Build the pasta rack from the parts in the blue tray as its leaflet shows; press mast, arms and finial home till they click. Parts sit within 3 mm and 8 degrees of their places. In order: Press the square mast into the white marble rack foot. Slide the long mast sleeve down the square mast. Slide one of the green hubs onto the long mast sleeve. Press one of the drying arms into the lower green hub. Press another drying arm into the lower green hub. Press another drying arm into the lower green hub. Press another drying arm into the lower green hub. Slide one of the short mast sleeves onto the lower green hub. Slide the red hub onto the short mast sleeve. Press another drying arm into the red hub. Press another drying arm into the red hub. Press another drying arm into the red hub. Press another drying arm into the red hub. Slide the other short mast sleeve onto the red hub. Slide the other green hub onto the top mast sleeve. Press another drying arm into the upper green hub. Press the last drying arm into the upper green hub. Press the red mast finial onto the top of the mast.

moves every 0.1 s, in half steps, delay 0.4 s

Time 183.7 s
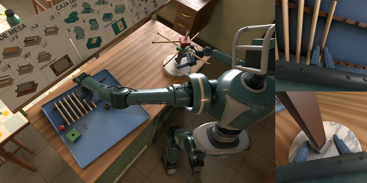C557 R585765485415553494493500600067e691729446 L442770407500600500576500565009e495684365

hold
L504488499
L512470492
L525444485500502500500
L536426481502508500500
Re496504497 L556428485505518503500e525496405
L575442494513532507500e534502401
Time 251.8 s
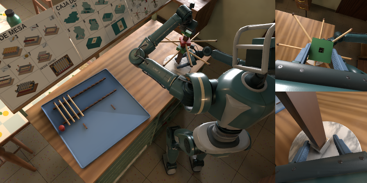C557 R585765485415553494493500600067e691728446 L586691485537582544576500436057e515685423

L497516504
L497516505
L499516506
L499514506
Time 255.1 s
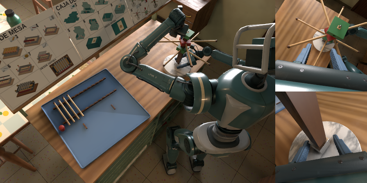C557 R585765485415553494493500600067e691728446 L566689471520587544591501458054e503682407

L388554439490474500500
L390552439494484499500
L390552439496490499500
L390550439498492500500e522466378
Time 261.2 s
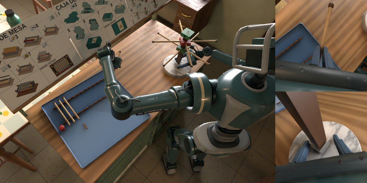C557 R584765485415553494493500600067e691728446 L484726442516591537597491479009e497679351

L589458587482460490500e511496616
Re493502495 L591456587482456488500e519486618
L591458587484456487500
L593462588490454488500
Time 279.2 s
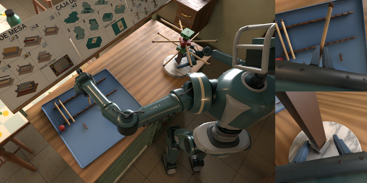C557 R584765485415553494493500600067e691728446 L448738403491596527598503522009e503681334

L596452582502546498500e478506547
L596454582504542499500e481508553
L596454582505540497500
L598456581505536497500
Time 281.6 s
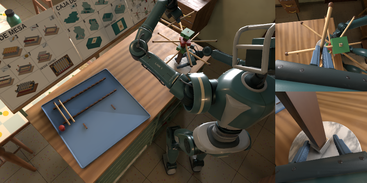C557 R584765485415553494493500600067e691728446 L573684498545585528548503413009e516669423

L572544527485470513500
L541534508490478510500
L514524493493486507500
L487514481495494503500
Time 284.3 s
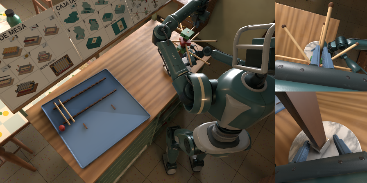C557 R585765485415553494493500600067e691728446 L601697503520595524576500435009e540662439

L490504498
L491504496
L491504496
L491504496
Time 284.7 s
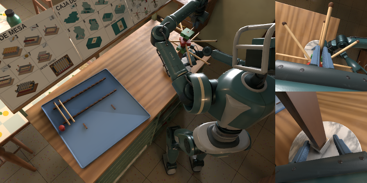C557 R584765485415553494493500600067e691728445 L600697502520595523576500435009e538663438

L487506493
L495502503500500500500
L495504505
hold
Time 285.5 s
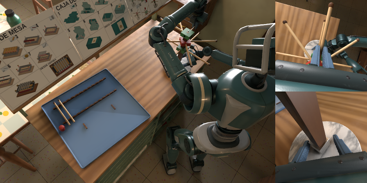C557 R585765485415553494493500600067e691728446 L599697500521595525576500435009e536663437

L490506498
L485506493
hold
L487506495496498501500
L493506503
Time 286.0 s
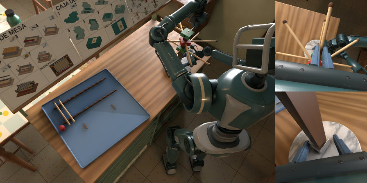C557 R585765485415553494493500600067e691728446 L599697500520595524576500435009e536663437

L498506508
L498506508
L498504508
hold
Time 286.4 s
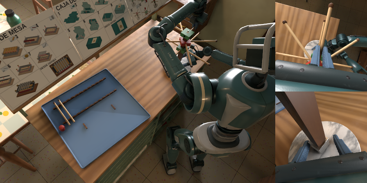C557 R585765485415553494493500600067e691728445 L599697500521594525576500435009e535663436

hold
hold
hold
L499502506
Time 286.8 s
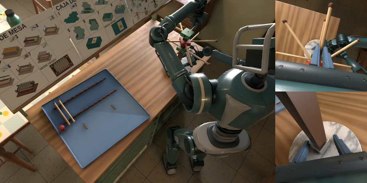C557 R584765485415553494493500600067e691728445 L599697501520595524577500436009e536663437

hold
L501502506
hold
hold
L499502506498500500513
L497502504
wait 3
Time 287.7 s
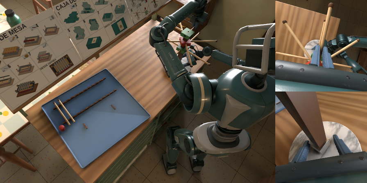C557 R584765485415553494493500600067e691728446 L599697501520595524577500436009e537663437

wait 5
L497506504
hold
L497504505500500500500
hold
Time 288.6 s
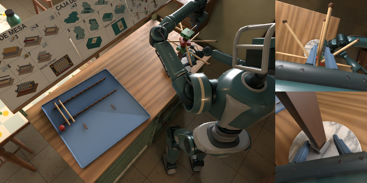C557 R585765485415553494493500600067e691728446 L599697501520595523577500436022e537663437

hold
L501486506
L498470508500498500500
L487456505498488500500
L467458500496476501500
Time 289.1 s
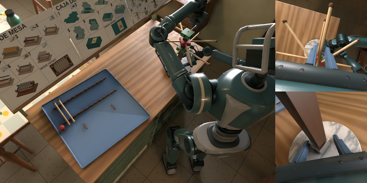C557 R585765485415553494493500600067e691728446 L599697501520595524577500436022e536663437

L437464487494460501500
L411480476492446500500
L393494464490434500500
L390506458488430500500
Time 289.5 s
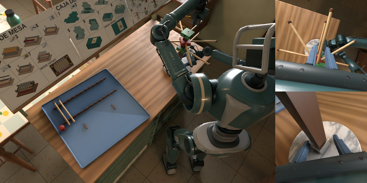C557 R585765485415553494493500600067e691728446 L597690501519595524580500440022e537660437

L394524448485430501500
L396542438485430501500
L399558433486432499500
L402566427484432499500e434524430
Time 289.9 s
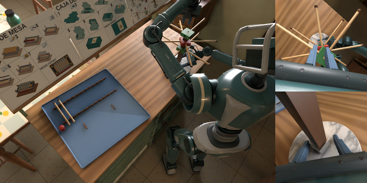C557 R584765485415553494493500600067e691728445 L579686494509597524597497476022e529657430

L405570426482430496500
L407568426485430495500
L407570426485430493500
L407568426487432493500
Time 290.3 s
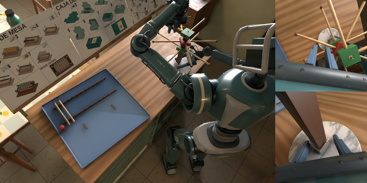C557 R585765485415553494493500600067e691728445 L558694480499599517597497526022e515660418

L409568427487432491500
L410564429489430492500
L410562431492428490500
L411558435494430491500
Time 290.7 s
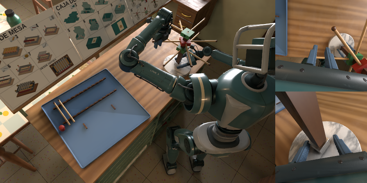C557 R585765485415553494493500600067e691728445 L542706465497600507576498565022e502667402

L412554438496430491500
L412550440497428493500
L413546444497428495500
L413544446499430496500
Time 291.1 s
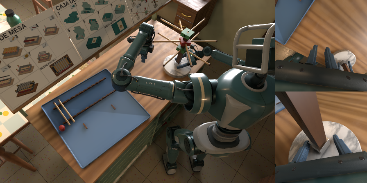C557 R585765485415553494493500600067e691728445 L521720448503600500529500596022e495676382

L414540448500428498500e514520429
L414536448500428498500e514520438
L416532453498428500500e514520448
L416530453498430502500e512510460
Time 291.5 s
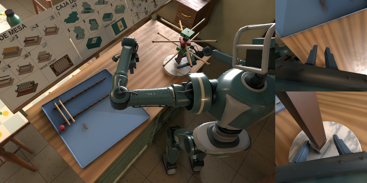C557 R585765485415553494493500600067e691728445 L503730434508600501478501597022e495681363

L417526455498430502500e511504467
L417524455497428504500e509502473
L418522459495428503500e508506481
L421520458495430503500
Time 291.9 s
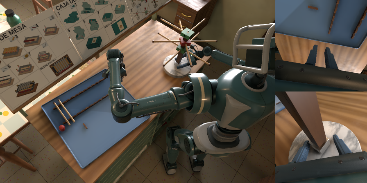C557 R585765485415553494493500600067e691728445 L486737423508600505432501573022e497685349

L419518457496430501500
L419520457496428501500
L419520457494428501500
L421520458494430501500e495500513
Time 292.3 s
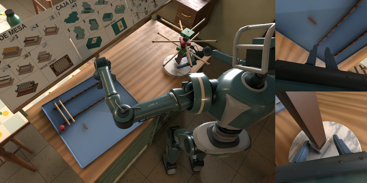C557 R585765485415553494493500600067e691728445 L469741413503600506405501530022e499686343

L423520458494430501500e492500521
L428520461494434499500e493500525
L441528468496448499500
L455536479498462500500
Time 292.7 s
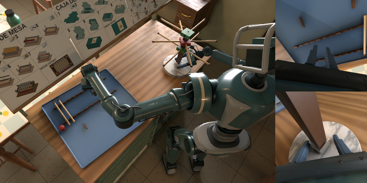C557 R585765485415553494493500600067e691728445 L453745403500600503402501479022e499685343

L474542489498476502500
L486540497
L496526501
L497512504500500500500
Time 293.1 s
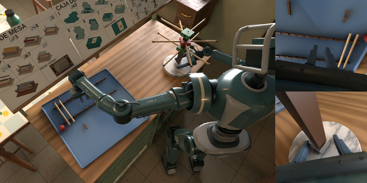C557 R585765485415553494493500600067e691728446 L440750394500600501420501440022e498685348

L499504504
hold
hold
hold
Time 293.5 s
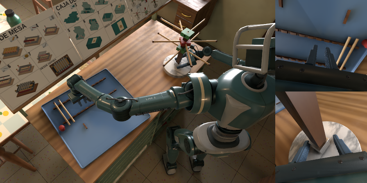C557 R585765485415553494493500600067e691728446 L437756393500600500424500434022e497685352

R509554498
R511554498 B499501500
R512554500 B498502500
R514554503 B497503499
R515554505 B497504499
R517554507 B496505499
R519554508 B495506500
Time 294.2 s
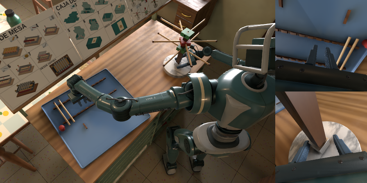C557 R585765485415553494493500600067e691728445 L437756393500600500425500434022e497685351

R518554510 B494506500
R520554510 B493507500
R520554512 B493507499
R520554512 B493508499
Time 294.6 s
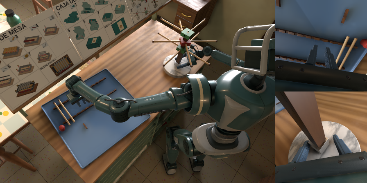C557 R585766485415553494493500600067e690728444 L436756391500600500424500435022e495685350

R522554513500498488500 B493508499
R522554513 B492508500
R520554512 B492508500
R520554512 B493508499
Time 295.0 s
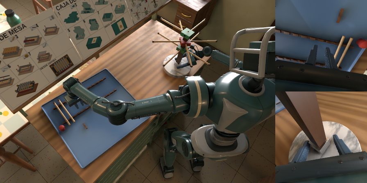C557 R585766485415553494493500600067e688727441 L433756389500600500424500435022e493685347

R520554512 B494508499
R520554510 B494507499
R519554508 B494506500
R517554507 B495505500
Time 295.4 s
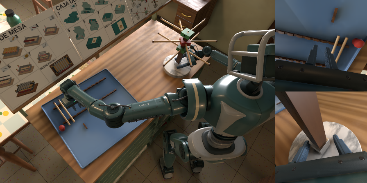C557 R584766485415553493492500600067e684727438 L430756385500600501424500435022e490685344

R515554505 B496504500
R515554505 B496504499
B497503499
R513554498
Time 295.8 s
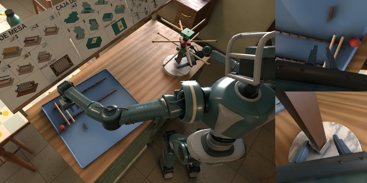C557 R584766485415553494493500600067e682726435 L428756383500600501424500435022e487685341

R511554498 B499501500
R512554502 B498502500
R515554505 B496504500
R519554508 B494507500
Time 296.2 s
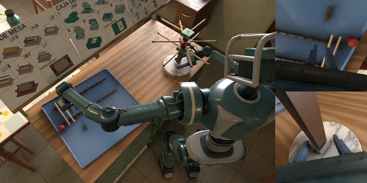C557 R584766485415553494493500600067e680726434 L426756381500600501424500435022e486685340

R522554513500498488500 B492509499
R522554514 B491510499
R522554513 B492509499
R522554511 B493508500
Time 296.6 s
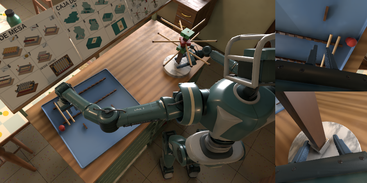C557 R584766485415553494493500600067e679726433 L425756380500600500424500435022e485685339

R519554508 B495505500
B497503500
hold
hold
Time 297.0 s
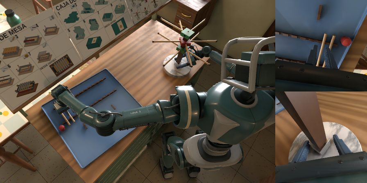C557 R584766485415552493492500600067e675725430 L422756377500600501424500435022e481685335

L494512511
L486522518
L478536526498500500500
L476544530
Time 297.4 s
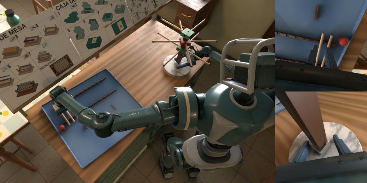C557 R584766485415553493492500600067e673724429 L421756376500600501424500435022e480685334

L480546527
L486542520
L492538511
L497532505
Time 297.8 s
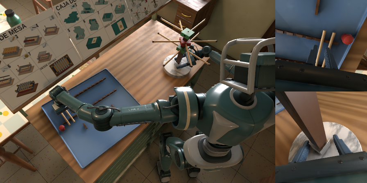C557 R584766485415553493492500600067e673724429 L418761379500600500424500435022e479684340

L499522504
hold
hold
L499502504500500500478
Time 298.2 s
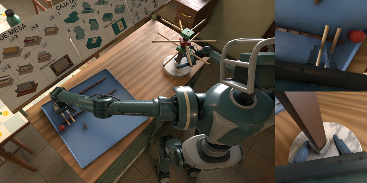C557 R584766485415553493492500600067e673724429 L416769382500600500424500435022e478684353

hold
hold
L501502504
hold
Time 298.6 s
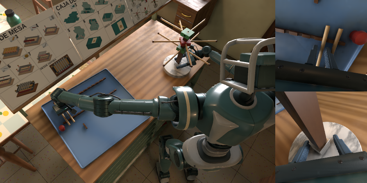C557 R584766485415553493492500600067e673724429 L416770382500600500424500435022e478685355

hold
hold
L504486503
L509466498
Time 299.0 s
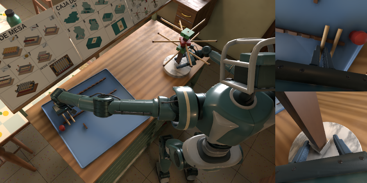C557 R584766485415553493492500600067e673724429 L416770382500600500424500435009e478685354

R509554496 L514440491498502498500
L521424486498508498500
L525426487498522500500
L529438485498534502500e511500433
L533454488498550500500
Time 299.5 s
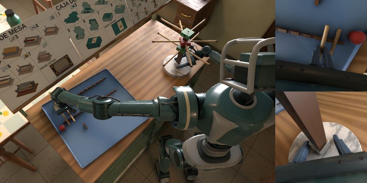C557 R584766485415553493492500600067e673724429 L417767381500600500424500435009e478684350

L537466489496562499500
L538472491496568499500
L541472490496570499500
L541472490498570500500e516504458
